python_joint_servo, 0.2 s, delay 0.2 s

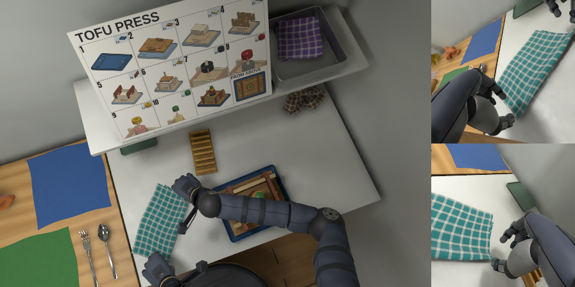R joints 44 29 -70 96 28 -58 40, 535 -49 69, 0 0 -100, 89 46 0, 17, tips 15 24 125, 15 69 125, 6 44 74, -10 40 66, -21 39 59. L joints 46 28 -99 123 6 -109 118, 359 88 69, 5 2 -100, -91 -41 -5, 16, tips 15 -25 124, 15 -69 126, 7 -43 74, -10 -40 66, -21 -39 59. Torso joints 795. Base. Camera 347 -74 1180, 27 -12 -96, -38 -93 1
right.servo_j([0.769, 0.512, -1.226, 1.670, 0.491, -1.010, 0.692])
right.gripper.move(0.017)
right.move_thumb(0.015, 0.024, 0.125)
right.move_index(0.015, 0.069, 0.125)
right.move_middle(0.006, 0.044, 0.074)
right.move_ring(-0.010, 0.040, 0.066)
right.move_little(-0.021, 0.039, 0.059)
left.servo_j([0.799, 0.489, -1.727, 2.141, 0.113, -1.898, 2.057])
left.gripper.move(0.016)
left.move_thumb(0.015, -0.025, 0.124)
left.move_index(0.015, -0.069, 0.126)
left.move_middle(0.007, -0.043, 0.074)
left.move_ring(-0.010, -0.040, 0.066)
left.move_little(-0.021, -0.039, 0.059)
torso.move(0.795)
base.move(0.000, 0.000, 0.000)

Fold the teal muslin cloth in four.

right.servo_j([0.788, 0.491, -1.232, 1.633, 0.549, -0.993, 0.645])
right.move_middle(0.006, 0.043, 0.074)
right.move_little(-0.021, 0.039, 0.060)
left.servo_j([0.803, 0.532, -1.709, 2.146, 0.125, -1.836, 2.053])
left.gripper.move(0.017)
left.move_index(0.015, -0.068, 0.126)
left.move_middle(0.006, -0.043, 0.074)
left.move_little(-0.021, -0.040, 0.059)
